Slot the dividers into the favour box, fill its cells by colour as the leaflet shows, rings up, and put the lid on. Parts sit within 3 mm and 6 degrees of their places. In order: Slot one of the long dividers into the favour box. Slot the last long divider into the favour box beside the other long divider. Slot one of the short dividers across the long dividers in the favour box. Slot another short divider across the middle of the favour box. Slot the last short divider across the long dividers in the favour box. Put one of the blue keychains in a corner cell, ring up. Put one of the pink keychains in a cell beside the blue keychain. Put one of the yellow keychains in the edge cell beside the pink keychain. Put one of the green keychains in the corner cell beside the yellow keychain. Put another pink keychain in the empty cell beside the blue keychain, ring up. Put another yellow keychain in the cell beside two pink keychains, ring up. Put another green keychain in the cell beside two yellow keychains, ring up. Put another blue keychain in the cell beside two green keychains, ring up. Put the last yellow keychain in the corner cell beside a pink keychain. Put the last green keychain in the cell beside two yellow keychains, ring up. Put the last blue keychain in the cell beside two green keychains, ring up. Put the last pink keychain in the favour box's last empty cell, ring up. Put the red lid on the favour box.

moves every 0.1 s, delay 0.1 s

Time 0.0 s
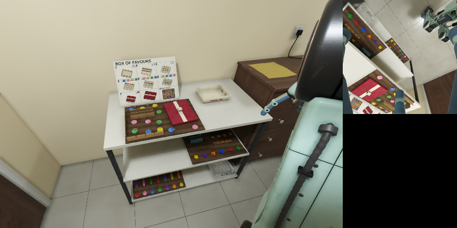C541 R601591351500600500420500440142t500418647i571541647m429541647e545514286

hold
R500497500
R500491500e500491500
R500483500e501482500
R499477501e501477499
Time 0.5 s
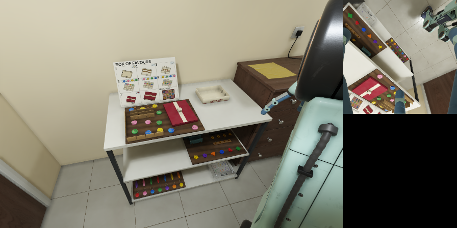C541 R601591351500600501420500440142t500418647i571541647m429541647e545515286

R499475502e501477499
R499476501e501477499
R500478500501500501500e501476499
R500480500e502476499
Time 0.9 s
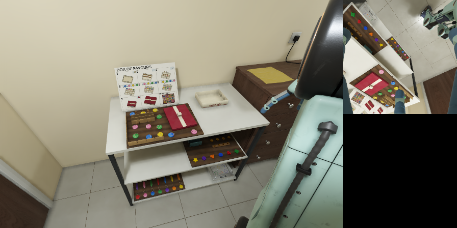C541 R600590352500600501420500440142t500418647i571541647m429541647e545513286

R500480501500500500500e502476500
R500482501e502476500
R500486500e503477500
R500494498499500499500e502484500
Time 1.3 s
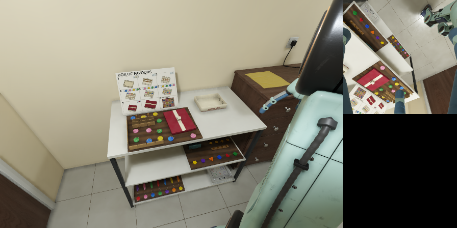C541 R600591353499600501420500440142t500418647i571541647m429541647e546514286

hold
hold
hold
R501498499
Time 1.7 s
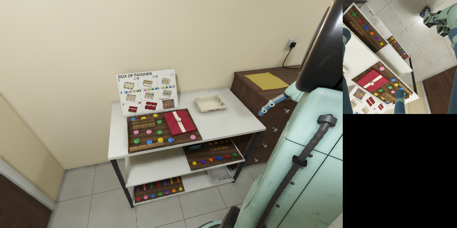C541 R600593352500600500420500440142t500418647i571541647m429541647e546512287

Rt500502500i498499500m502499500
R496500503500501500500t500512500i490494500m510494500
R492500503500503500500i490494500m510494500
R484499505500507500500t500510500i491495500m509495500
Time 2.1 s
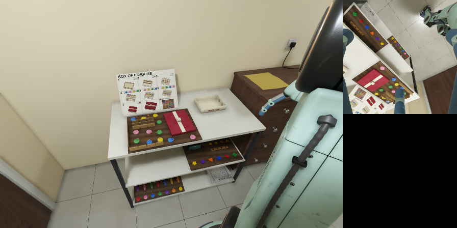C541 R599593353500600500419501441134t500425647i565537647m435537647e546513286

R474499508500511500500t500507499i491495499m509495499
R462499513500515500500t500506500i491495500m509495500
R453500516500519500500t500505500i491495500m509495500
R447500518500522501500t500506500i490494500m510494500
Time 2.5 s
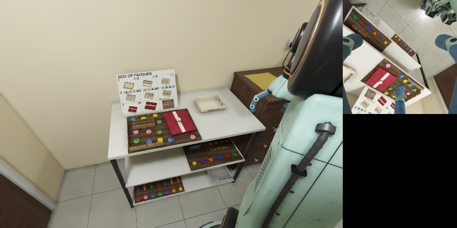C541 R583593358501600500408501461108t500436647i553530647m447530647e541512284

R444499519501524501500t500507500i490494500m510494500
R442500520501524501500t500508500i490494500m510494500
R442500520500524501500t500508500i490494500m510494500
R442500520500524501500t500508500i490494500m510494500
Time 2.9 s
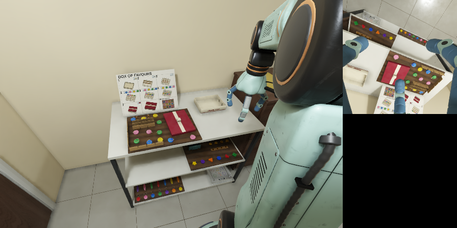C541 R562593365501600500400501491088t500443647i543524647m457524647e538512284

R442501520501524501500t500508500i489494500m511494500
R442508520501524501500t500508500i489494500m511494500
R442518520500524501500t500511500i489494500m511494500
R442530520500524501500t500512500i489494500m511494500
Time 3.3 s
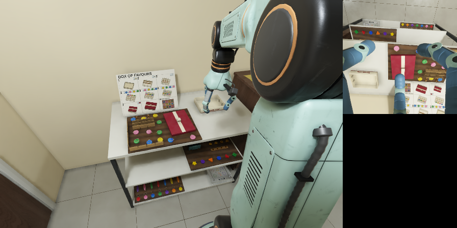C541 R536595374502600500404501527063t500453647i531518647m469518647e534513288

R442541520501524501500t500512500i490494500m510494500
R441546520501524501500t500512500i495497500m505497500
R442548520501524502500t500513500i496497500m504497500
R441549521501525502500t500513500
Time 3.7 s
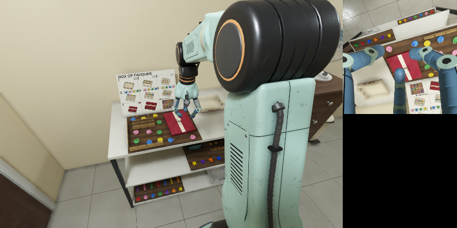C541 R511612382501600500420501559038t500468647i521512647m479512647e528517301

R442549520501525501500t500504498i492496497m508495497
R442550520501524501500t500500499i499500500m501500500
R442550520501524501500t500502500
R446549519501522501500
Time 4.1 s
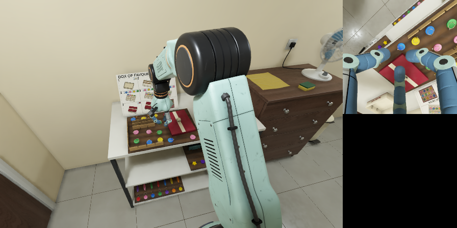C541 R486633390501600499446501584026t500475646i517510646m484509646e516529318

R452549517501520501500
R461550513501517501500
R471550510501512501500
R482548507501508501500
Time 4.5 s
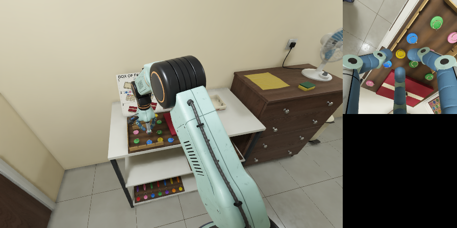C541 R467654396501600499472501596027t500479646i519511647m481511647e503545330

R491545505501504501500
R497535502
R500523500
R500511500
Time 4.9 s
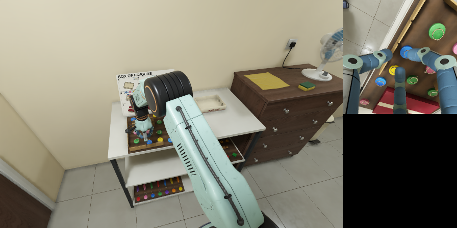C541 R463672398501600500477500597027t500479647i519511647m481511647e497558337

R500504500
hold
hold
R501505499
